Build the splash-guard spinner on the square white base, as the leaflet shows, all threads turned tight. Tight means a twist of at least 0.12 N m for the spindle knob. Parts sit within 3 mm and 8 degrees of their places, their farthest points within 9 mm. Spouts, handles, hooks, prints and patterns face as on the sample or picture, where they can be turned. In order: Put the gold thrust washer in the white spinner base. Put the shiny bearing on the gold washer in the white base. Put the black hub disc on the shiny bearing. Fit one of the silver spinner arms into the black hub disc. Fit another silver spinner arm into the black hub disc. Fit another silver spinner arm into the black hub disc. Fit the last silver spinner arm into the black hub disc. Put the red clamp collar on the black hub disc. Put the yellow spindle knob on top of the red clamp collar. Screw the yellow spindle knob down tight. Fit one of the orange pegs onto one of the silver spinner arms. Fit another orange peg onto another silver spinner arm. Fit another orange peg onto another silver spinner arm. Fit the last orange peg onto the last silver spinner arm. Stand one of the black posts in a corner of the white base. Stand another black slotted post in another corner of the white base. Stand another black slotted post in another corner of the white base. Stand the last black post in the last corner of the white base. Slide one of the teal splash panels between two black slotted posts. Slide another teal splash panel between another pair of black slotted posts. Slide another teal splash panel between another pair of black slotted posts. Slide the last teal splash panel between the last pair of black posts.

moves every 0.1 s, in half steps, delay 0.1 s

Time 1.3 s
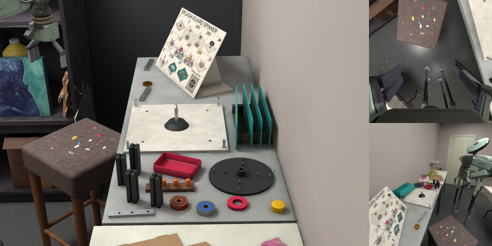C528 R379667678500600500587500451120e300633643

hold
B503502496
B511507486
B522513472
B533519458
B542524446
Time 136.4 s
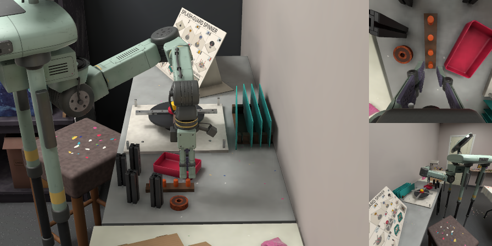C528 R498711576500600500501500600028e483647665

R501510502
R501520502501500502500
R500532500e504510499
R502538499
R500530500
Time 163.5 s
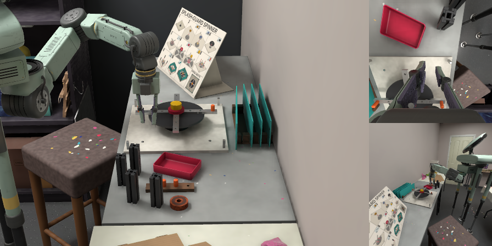C528 R467695625500600501400500501023e405638693

R525510396e597512452
R526510392e592496439
R526508394e584490433
R527510396
R526512394e586524426
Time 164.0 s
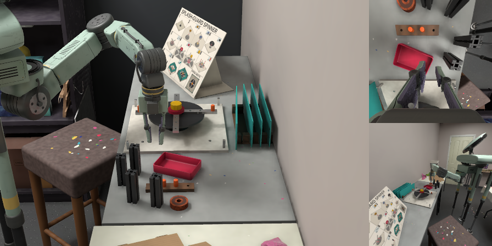C528 R474697597500600500400500501023e429639679

R524520401e580534425
R521542420e560530439
R514560443e542526454
R508560469e523524477
R503544489
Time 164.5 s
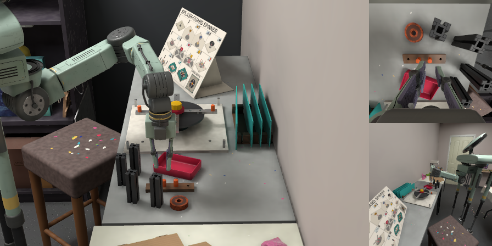C528 R479707576500600501400500501023e448645662

R500524500
hold
hold
hold
R500510500
R500520500
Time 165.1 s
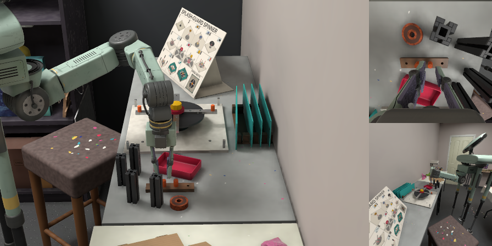C528 R480712576500600500400500501023e449648661

R500532500
R502536499
R500532500
R500524500500500500477
R500512500500500500500
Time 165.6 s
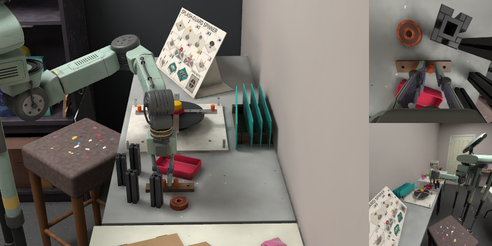C528 R480719576500600500400500500023e450652661

R500506500
hold
hold
R500486500
R499468504e494476500
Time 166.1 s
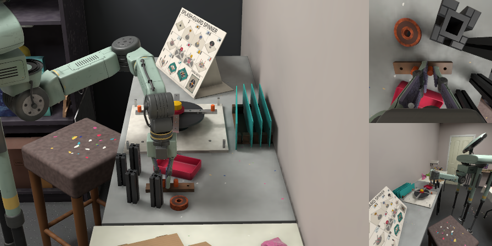C528 R480721576500600500400500500012e450653661

R502446522
R504436547
R507446575
R508464595e444490564
R509476605e437494568
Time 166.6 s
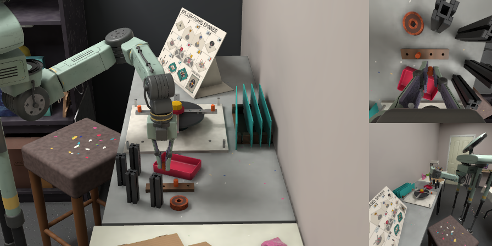C528 R480708585500600500400500501011e444647668

R507478608e436500564
R509478607e437502558
R510478609e437502552
R508478610e437500545
R507478608e438502541
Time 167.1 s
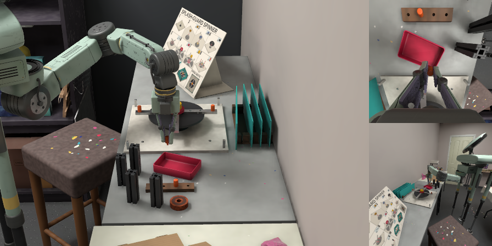C528 R483701615500600499400500500011e423648686

R507478608e443504536
R509478607e446504531
R509478607e451502525
R509480607e456500520
R509478607e459498517
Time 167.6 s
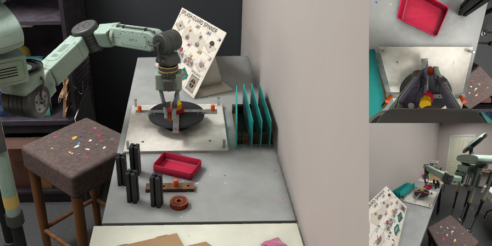C528 R484696641500600499400500501011e412649693

R509478607e464498513
R507476608
R507478608
R509480607
R510480609e488494503
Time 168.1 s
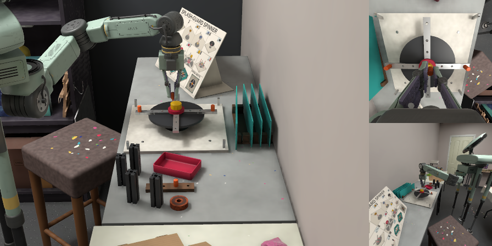C528 R486690669500600499400500501011e402649697

R509480607e492488500
R509486605e496492499
R509516597e499510502
R507548583
R505568552
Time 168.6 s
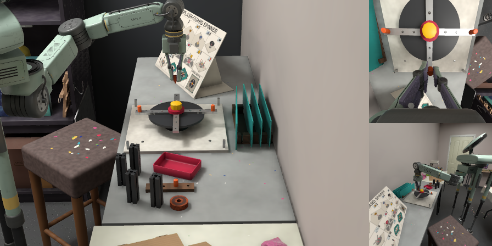C528 R488688696500600499400500500011e400649697

R504566522
R502552506
R500534500
R499516498
hold
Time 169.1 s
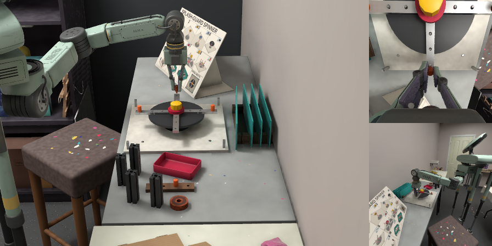C528 R488702703500600500400500501011e400657699

R500500500
hold
hold
R500504500e502494499
R500510500
R500514500494500500500
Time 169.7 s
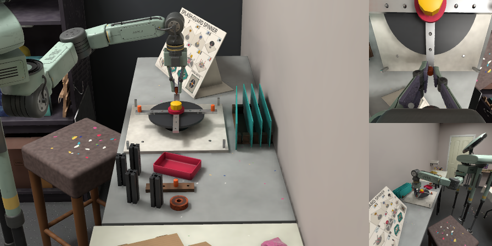C528 R488703703500600500400500500011e399657699

R501516502487500499500
R501518502488500501500
R500522500490500501500
R500526500
R499532498496500501500
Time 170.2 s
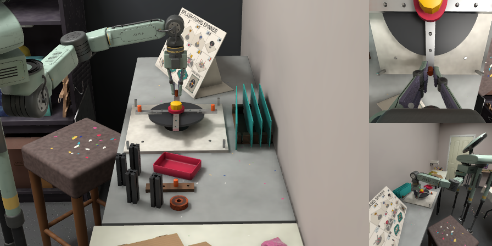C528 R488706704500600492400500500011e400660700

R499534498
R501536498
R501538498
R501536498
R501528498
